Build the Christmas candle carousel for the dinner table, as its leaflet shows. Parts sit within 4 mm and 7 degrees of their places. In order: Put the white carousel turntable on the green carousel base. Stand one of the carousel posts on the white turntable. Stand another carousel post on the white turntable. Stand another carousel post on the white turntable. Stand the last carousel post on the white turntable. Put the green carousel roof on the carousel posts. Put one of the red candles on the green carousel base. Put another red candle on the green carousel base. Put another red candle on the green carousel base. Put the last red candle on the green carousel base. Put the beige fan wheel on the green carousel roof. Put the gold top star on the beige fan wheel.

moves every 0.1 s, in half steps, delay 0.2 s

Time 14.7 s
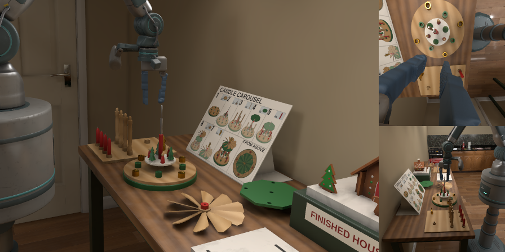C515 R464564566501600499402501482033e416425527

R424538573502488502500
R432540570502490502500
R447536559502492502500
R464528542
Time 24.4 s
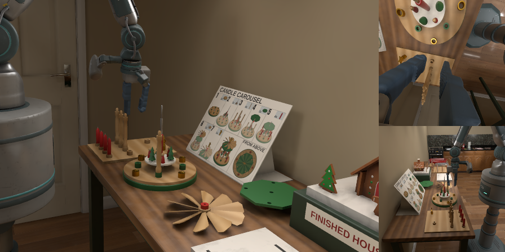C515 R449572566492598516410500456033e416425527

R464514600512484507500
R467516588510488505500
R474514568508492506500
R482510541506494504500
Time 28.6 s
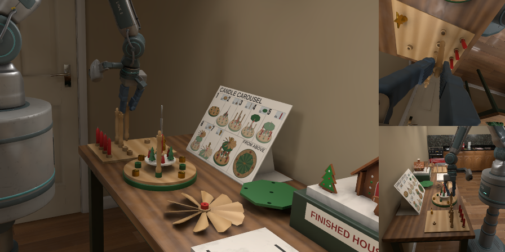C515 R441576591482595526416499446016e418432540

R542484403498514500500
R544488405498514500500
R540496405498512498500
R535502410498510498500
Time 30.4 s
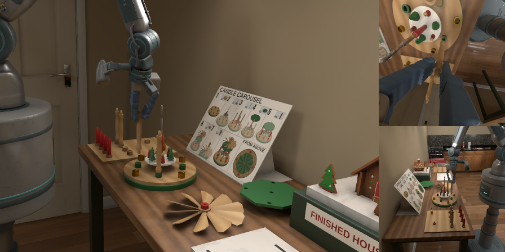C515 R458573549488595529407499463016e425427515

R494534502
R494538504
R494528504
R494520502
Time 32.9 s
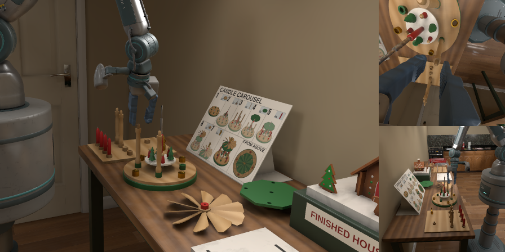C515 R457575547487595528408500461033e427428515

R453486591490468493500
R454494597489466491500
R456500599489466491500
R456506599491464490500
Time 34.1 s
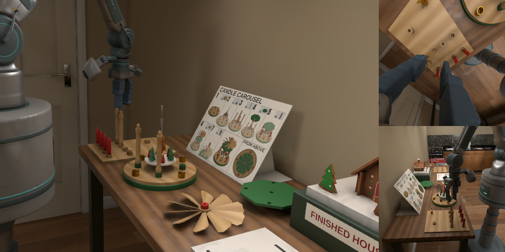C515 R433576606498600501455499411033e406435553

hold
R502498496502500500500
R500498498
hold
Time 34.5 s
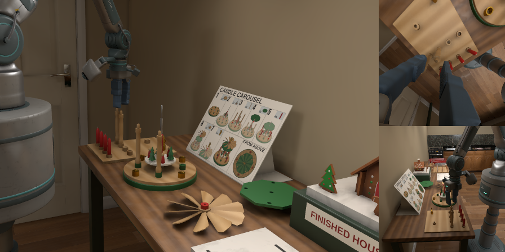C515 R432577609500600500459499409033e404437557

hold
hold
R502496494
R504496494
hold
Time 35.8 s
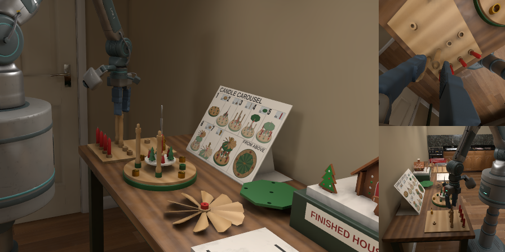C515 R432586609500600500459500409033e407442560

R502508502
hold
hold
R498498496500500500476
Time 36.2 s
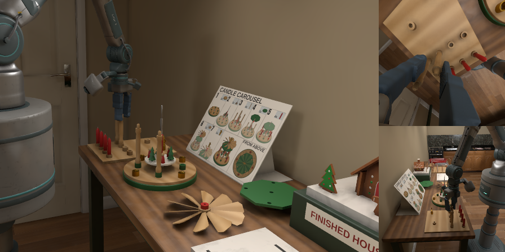C515 R433590610499600500459500409033e408446563

hold
R500498498
hold
hold
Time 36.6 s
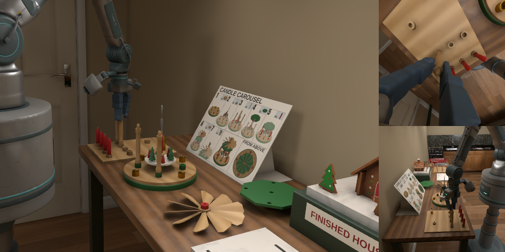C515 R433590610500600500459499409017e408446564

R500496496500500500493
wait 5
R500468498
R500442496
R504442492
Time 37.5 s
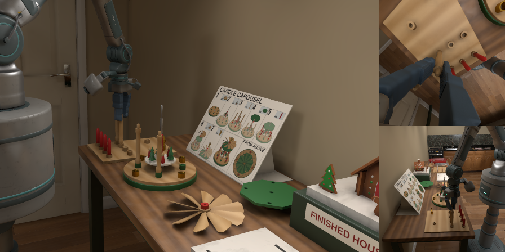C515 R433590610499600500459499409016e408446564

R511460483
R532470466500502500500
R551472447500504500500
R566470434500504500500
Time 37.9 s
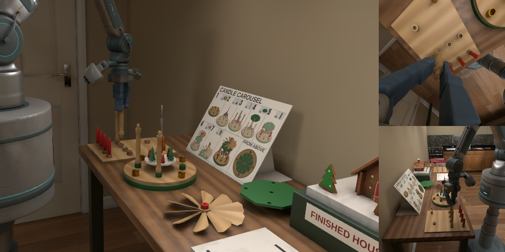C515 R434580609500600500459500409016e406439558

R574472427500504500500
R580478425500506498500
R582484425498506498500
R580490423498506498500
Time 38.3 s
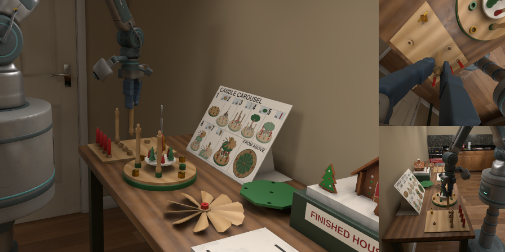C515 R447574596499600500457500410016e412434548

R577496421498508498500
R575500421500508498500
R572502424500508500500
R558504436498508500500
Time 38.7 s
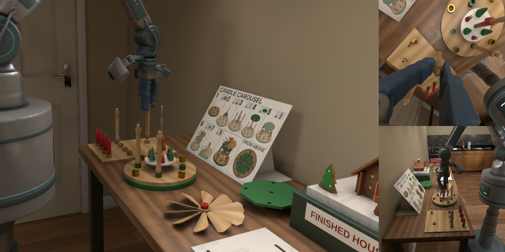C515 R464572580499600500452500412016e420433539

R539506456498506498500
R519502479
hold
hold
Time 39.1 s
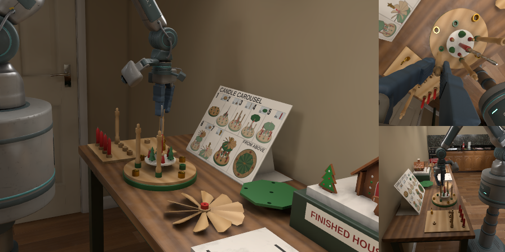C515 R477574567499600500447499415016e428435533

hold
hold
hold
hold
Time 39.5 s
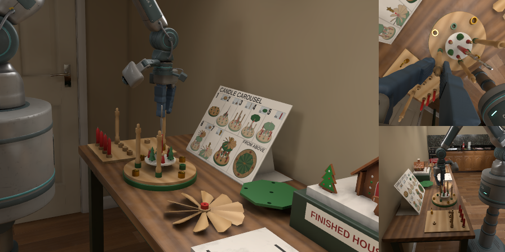C515 R478574566500600500447500415016e428435532

R496498502
hold
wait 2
R496516496
R494534496500500502500
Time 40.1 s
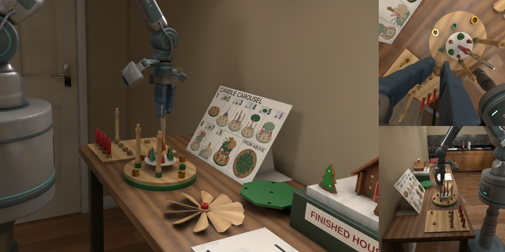C515 R477574567500600500447500415016e428435533

R496536496
R498526498
R498520498
R498518498
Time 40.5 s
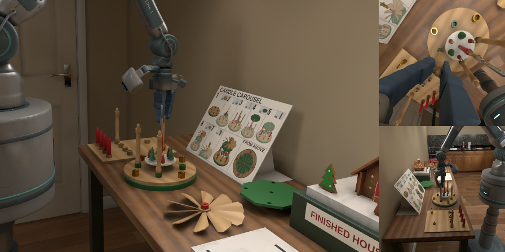C515 R477580566499600500447499415016e431438534

R498518500
R498520500
R498512498
R498502498
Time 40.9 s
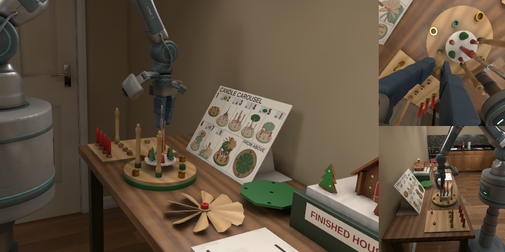C515 R477584566499600500447499415016e433441536

hold
hold
hold
R498498500500500500517
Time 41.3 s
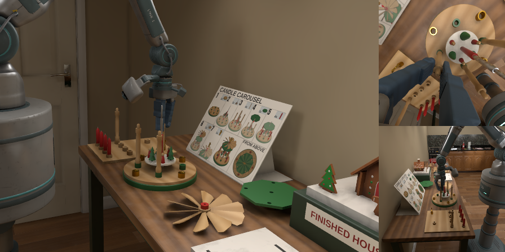C515 R477586566499600500447499415016e434442536

hold
hold
hold
R496494498
R496478494
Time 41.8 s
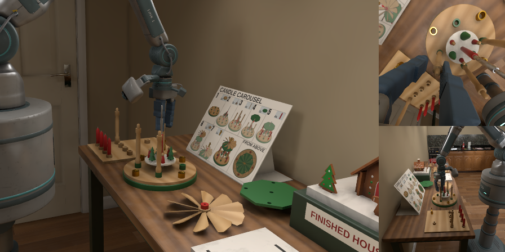C515 R477586566499600500447499415033e434442536

R494460492
R494448494
R492446500500498500500
R479456517500494500500
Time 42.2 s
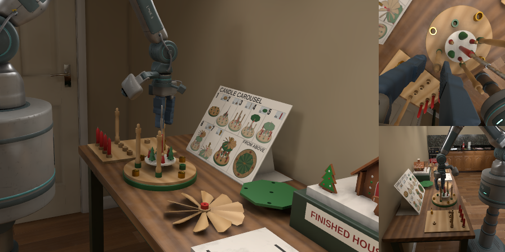C515 R477582565499600500447499415033e432439535

R462470536500488500500
R439484560500480500500
R426490577500474500500
R421498583500474500500
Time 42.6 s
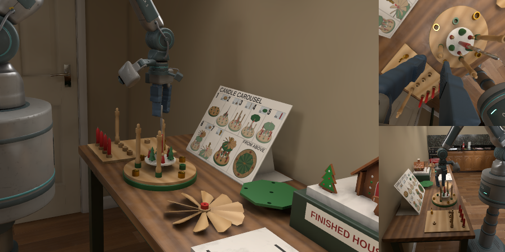C515 R472573569499600500451500413033e425434534

R423504583500474500500
R423508583500474502500
R423508585502476502500
R423508583502478502500
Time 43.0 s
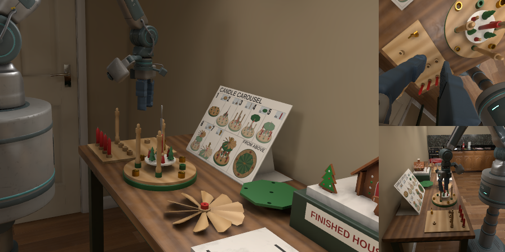C515 R457573586500600499469499405033e417433543

R423506583502478500500
R425508581502478500500
R427506579502478502500
R440506564502482502500
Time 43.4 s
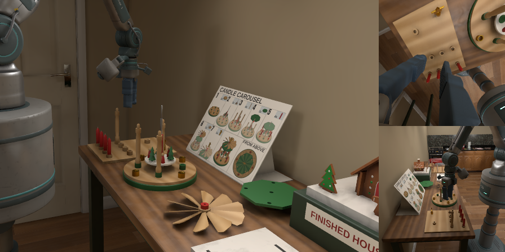C515 R441575604500600499486499401033e409437554

R457506545502488500500
R479504519
R494500504502498502500
hold
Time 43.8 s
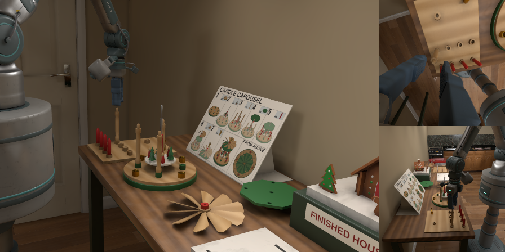C515 R428577619500600499499499400033e402441562

R500496496
hold
hold
R502496496
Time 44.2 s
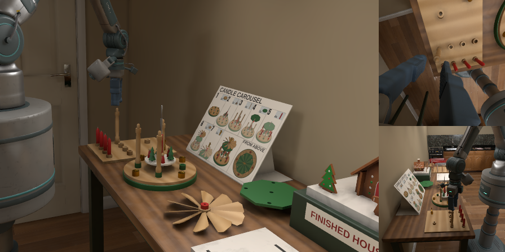C515 R427578620499600499500499400033e402441562

hold
hold
hold
R502530496
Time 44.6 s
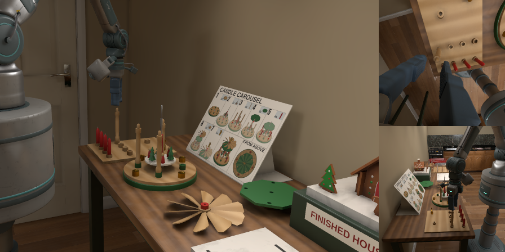C515 R427577620499600500500500400033e402441562

R502560498
R502564502
R500542506
R500520502
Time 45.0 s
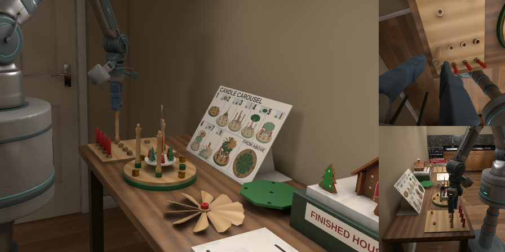C515 R427584620499600499500499400033e403445565

hold
hold
R500496498500500498476
hold
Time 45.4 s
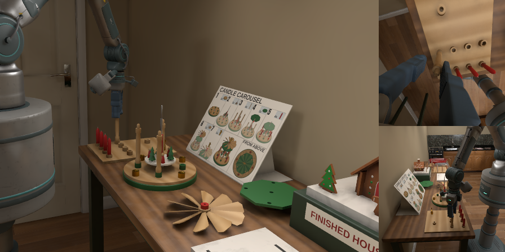C515 R427590621499600499500499400033e405449568

hold
hold
hold
hold
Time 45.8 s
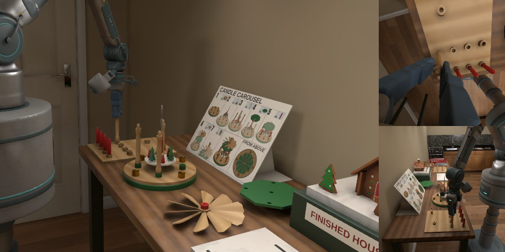C515 R428590621500600499500499400017e404449568

R500496496502500500493
hold
hold
hold
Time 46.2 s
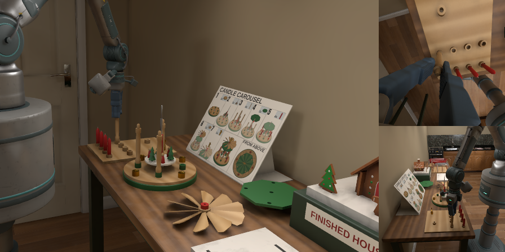C515 R428590621500600500500500400016e404449568

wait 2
R500470498
R500444496
R504444494500502500500
R509462487
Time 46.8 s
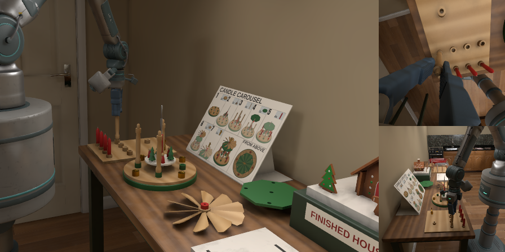C515 R428586621500600500500500400016e404447567

R529474474502504498500
R548478457504506496500
R567480444504510494500
R578480435504510492500
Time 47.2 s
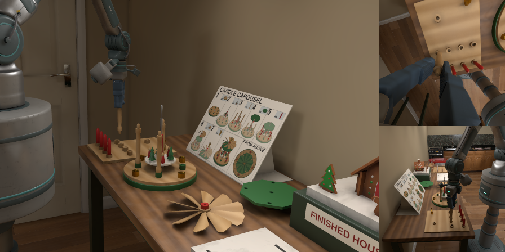C515 R432579617501600501497501400016e404441562

R582480433504510492500
R582480435502510494500
R582482435502510494500
R582486433502508496500
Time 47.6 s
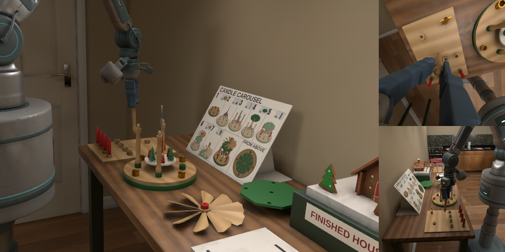C515 R448575604506600504490504401016e410437553

R580486431502508498500
R580486431500508498500
R578488429500508498500
R576490427498506500500
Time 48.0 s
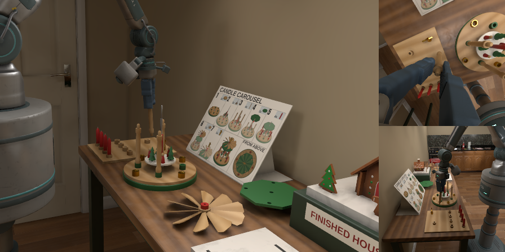C515 R466572590508600505484506401016e417434544

R574492425498506500500
R572494424498504502500
R565496420498504504500
R561498416496504504500
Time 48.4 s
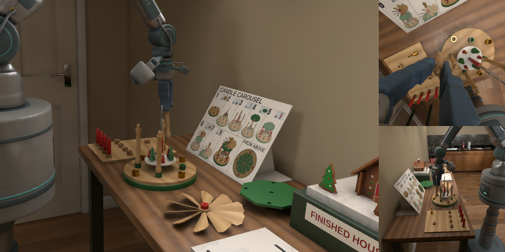C515 R482571575507600504480506402016e425434535

R551504413496504504500
R541508413496502506500
R524510426496502504500
R511510447496502502500
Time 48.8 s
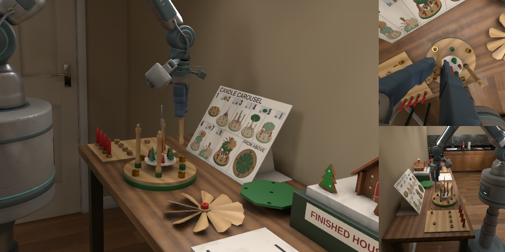C515 R495572556503600503477503403016e434437526

R500506474496500502500
hold
R496498500
hold
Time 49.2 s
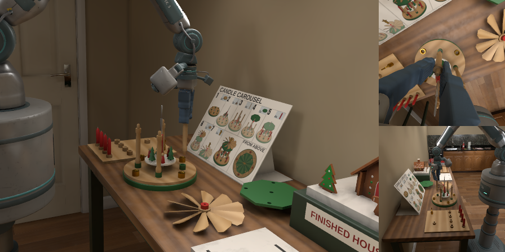C515 R497574547500600501477501403016e438438522

hold
hold
R496498502
hold
hold
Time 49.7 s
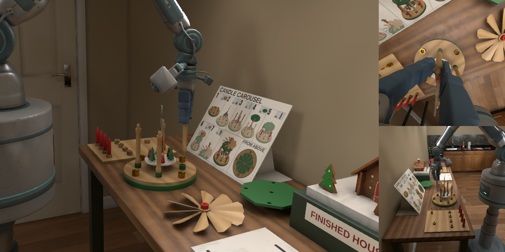C515 R497574547500600501477500403016e438438522

R496496500
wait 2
R494516500498500500500
R494534500496500500500
R494536500
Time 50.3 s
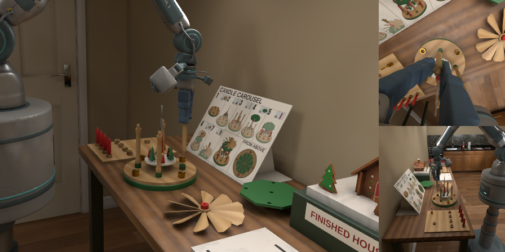C515 R497574547500600500477500403016e438438522

R496526500
R496518500
R496518500
R498520500
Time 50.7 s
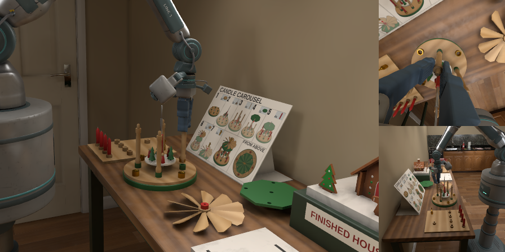C515 R497581547499600499477499403016e441442524

R498518500
R496510500
R496502500
hold
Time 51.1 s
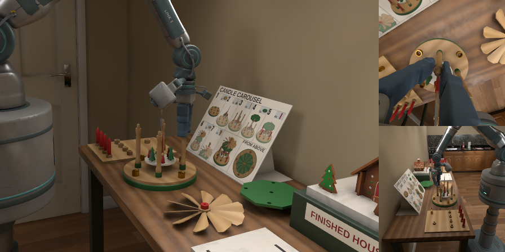C515 R497586547499600499477499403016e443445525

hold
R498498500500500500517
hold
hold
hold
